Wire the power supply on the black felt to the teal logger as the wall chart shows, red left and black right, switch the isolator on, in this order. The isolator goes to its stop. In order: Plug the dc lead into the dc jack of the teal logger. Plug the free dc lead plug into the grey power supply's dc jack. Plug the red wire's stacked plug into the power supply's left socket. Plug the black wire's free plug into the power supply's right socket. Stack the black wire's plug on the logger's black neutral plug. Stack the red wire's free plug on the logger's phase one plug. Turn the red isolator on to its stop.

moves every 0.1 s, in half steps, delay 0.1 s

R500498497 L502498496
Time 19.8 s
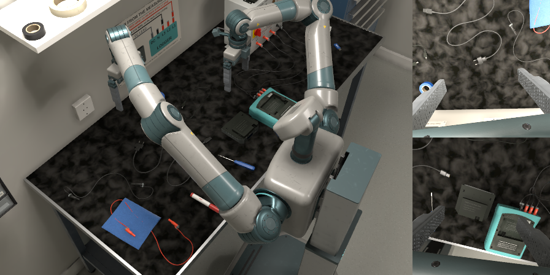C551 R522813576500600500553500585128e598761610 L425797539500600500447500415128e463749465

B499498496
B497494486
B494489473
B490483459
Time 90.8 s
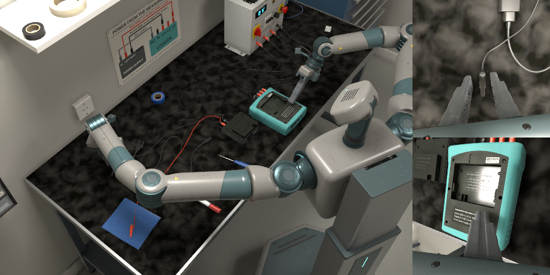C551 R582862588458586471556550566000e696794608 L398873518504599513597500475032e450806443

R502522499e495508503 L506520498509516499500
R502518499 L504514499504506499497
L503508501
L503504501500500500471
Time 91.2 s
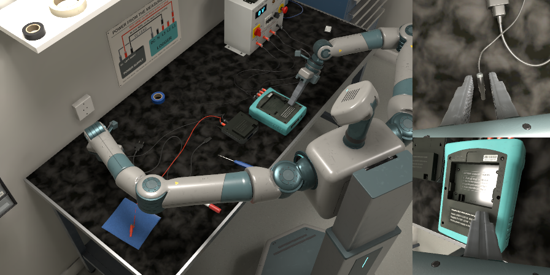C551 R582863588457586471555550566000e696795608 L398876518505598516595500468029e450808442

hold
hold
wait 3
L503490501
L503476501
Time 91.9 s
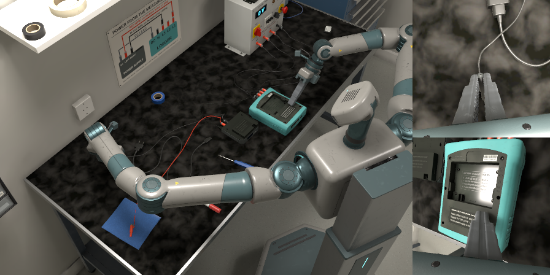C551 R582863588458586470555550566000e695795609 L398876518505599516595500468010e450808442

L505448504500496500500
L512422507500492500500
L522396515497484499500
L529376522496478501500e502458518
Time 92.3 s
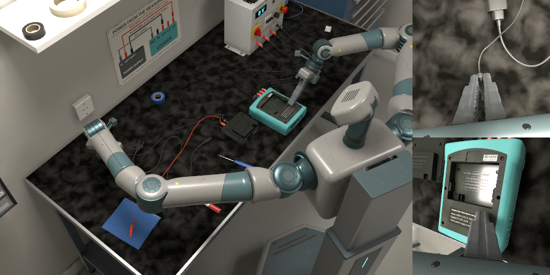C551 R582863588458586470555550566000e695795609 L399868519505598517596500471010e450806442

L536364526496474501500e503450522
L543360532496472501500e505446526
L553378537496470501500e504450528
L566402550496468501500
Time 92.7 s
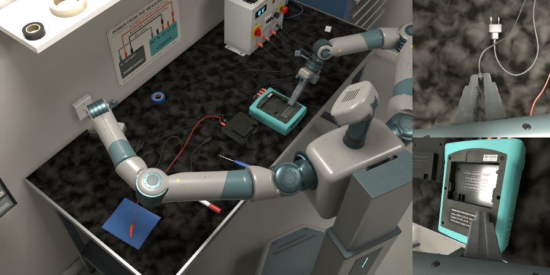C551 R582863588458586470555550566000e695795609 L405846523502599515599500485010e451797445

L583442565496468501500
L599472578497468499500
L612500587496468498500
L618512592496470498500e502478551
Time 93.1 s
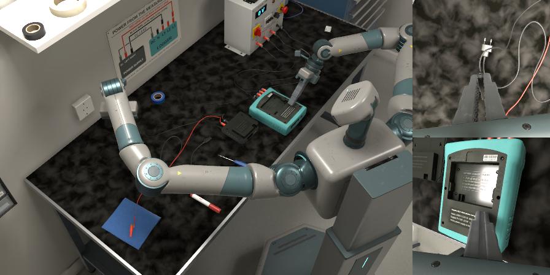C551 R582863588458586470555550566000e695795609 L419836534499599513600501504010e451793451

L619518594496470498500e505472562
L622520594499468498500e506472568
L622520594499468498500e509472575
L622520594499468498500e513470585
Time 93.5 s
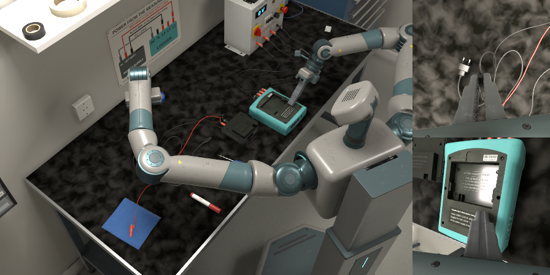C551 R582863588458586470555550566000e695795609 L439839550497599510597501522010e452788462

L622518594498468497500
L622518594498468497500
L622520594498468497500
L620520596498470497500e534472614
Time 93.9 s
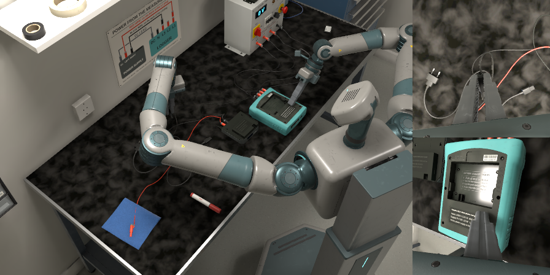C551 R582863588458586470555550566000e695795609 L459843565496600508592500540010e455783478

L622520594498470497500
L622520594499468498500
L622520594499468498500
L622520594499468498500
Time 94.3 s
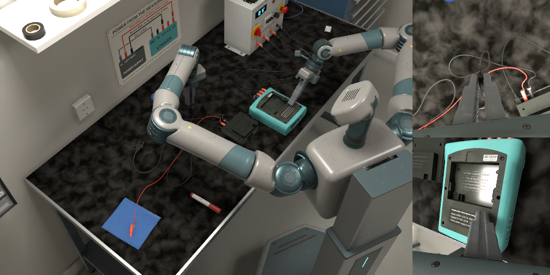C551 R582863588457585470555551566000e695795609 L479846581496600505583500556010e463779498

L622518594498468497500e570486621
L622520594498470497500e577490621
L622520594498470497500e584494617
L619520594499470498500
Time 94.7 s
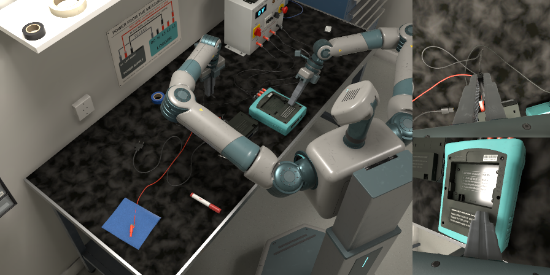C551 R582863588457585470555551566000e695795609 L500850597497600503571500570010e475777518

L620520596501468497500
L618520592501468497500
L614528583501468497500
L605538565499470498500
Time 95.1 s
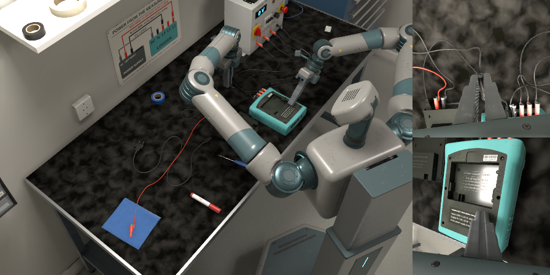C551 R582863588457585470555551566000e695795608 L520853613498600501557500582010e491778536

L586552539501470497500
L568562515501474497500
L547564495501480497500
L532558486501486497500
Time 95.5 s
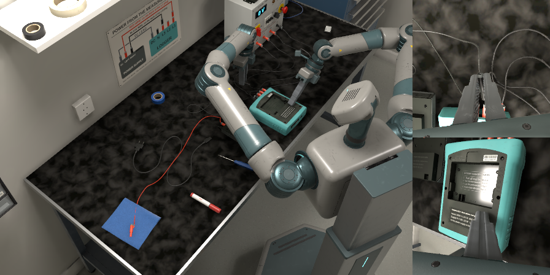C551 R582863588457585470555551566000e695795609 L534862620499600500542500591010e499783543

L519542485
L511524491
hold
hold
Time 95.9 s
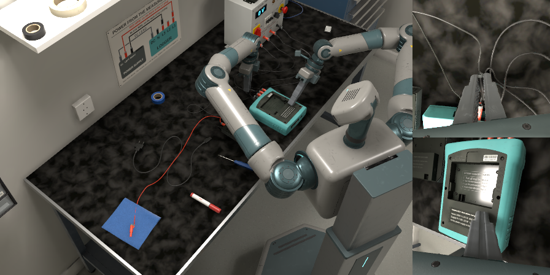C551 R582863588457585470555551566000e695795608 L537869618500600501538500593010e498785544

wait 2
L499500498
hold
L496502498
L496504498
hold
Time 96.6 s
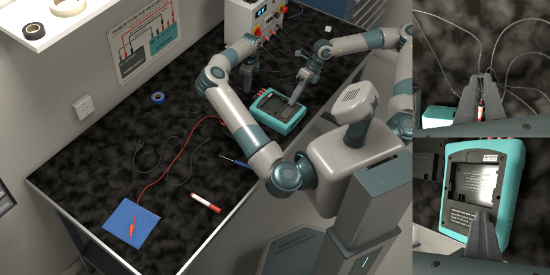C551 R582863588457585470555551566000e695795608 L537870618500600501538500593010e498785544

hold
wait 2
L501498497
L503496493499498498500
L506496491
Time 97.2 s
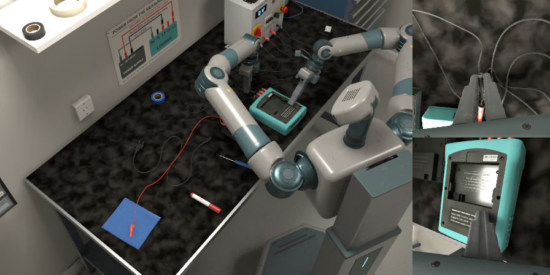C551 R582863588457585470555551566000e695795608 L537870617500600500538500593010e498785543

L509496489
L511498488
L511498488
L507500488
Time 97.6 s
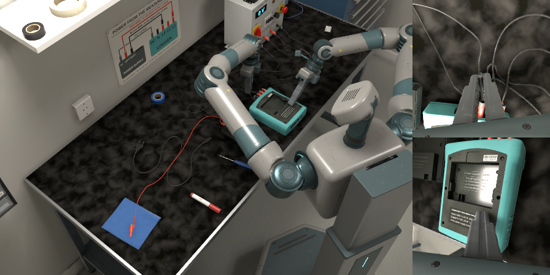C551 R582863588457585470555551566000e695795608 L539869615500600500537500593010e498784543

L503500491
L500500493
L498498494499504498500
L501498497497518499500
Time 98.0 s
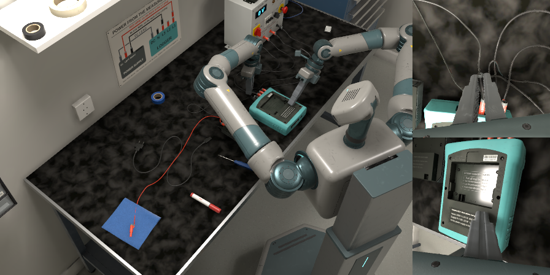C551 R582863588457585470555551566000e695795608 L540869614501600500537500593010e497784542

L505498504498534501500
L510500508500546500500
L512500511500548500500
L512500507500536500500e512508511
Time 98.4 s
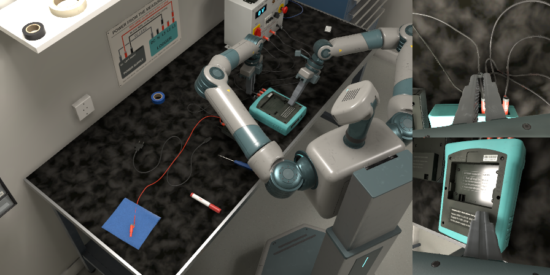C551 R582863588457585470555551566000e695795608 L541869616500600499557500582010e498786544

L509500503e513500508
L507500500500508500500
hold
hold
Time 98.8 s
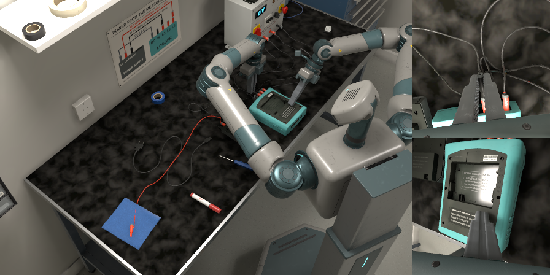C551 R582863588457585470555551566000e695795609 L542869616500600499564501577010e499785545

hold
L507498493
L513498487
L520498482
L521500481
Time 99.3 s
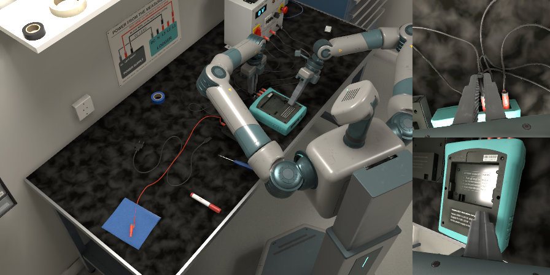C551 R582863588457585470555551566000e695795608 L543869615500600500564500577010e499785544

hold
L516500487
hold
L509500492
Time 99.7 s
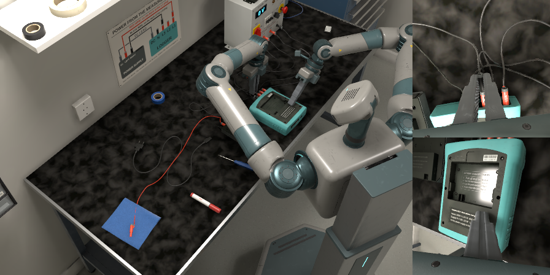C551 R582863588457585470555551566000e695795608 L544869614499600500564500577010e499784544

hold
hold
L503500498
L498500501
L497500502
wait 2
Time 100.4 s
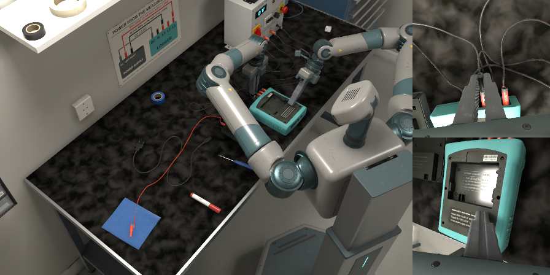C551 R582863588457585470555551566000e695795608 L544869614500600499564501577010e499785544

hold
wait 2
L498498501500500500508
hold
L498494501503500501510
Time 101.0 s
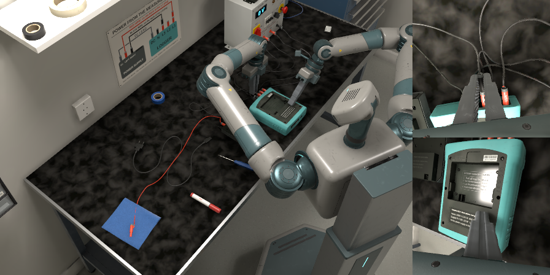C551 R582863588457585470555551566000e695795608 L544870614500600499564501576010e500785545

L497488499503498501504
L497478499500498500496
L496464501500500500500
L488452508
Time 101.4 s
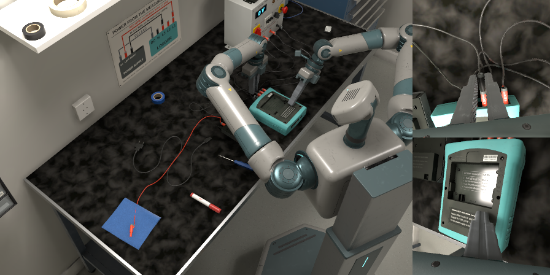C551 R582863588457585470555551566000e695795609 L544867615500600499564500577016e499783544

L478444517
L469438525
L464430529
L469420525
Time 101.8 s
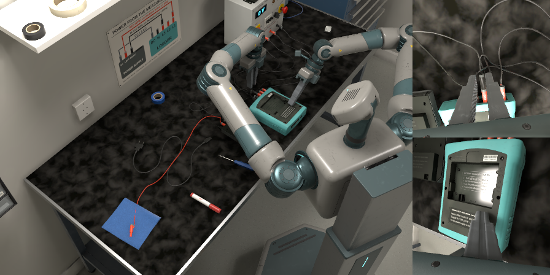C551 R582863588457585470555551566000e695795609 L540858618500600499564500577016e500780543

L478408517
L488410510
L495428503
L497452499
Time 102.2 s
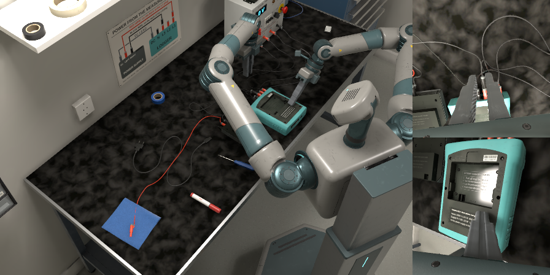C551 R582863588457585470555551566000e695795609 L537843621500600499564500577016e503775543

L499476498
hold
hold
hold
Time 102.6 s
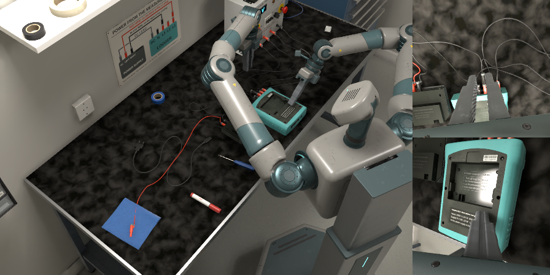C551 R582863588457585470555551566000e695795609 L537839621500600499564500577016e504773542

L491500487
L481502472500502500503
L461506444500506500500
L444508419500510500500
L427510397500514500500
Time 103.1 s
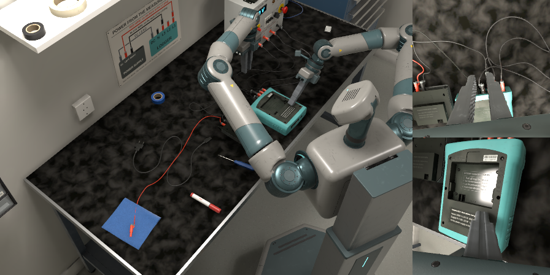C551 R582863588457585470555551566000e695795609 L534840617500600500565500576019e500773539

L420512382500516500503e396494401
L416514376500516500500e398500392
L415514374499516498500e404504386
L414514372497516499500
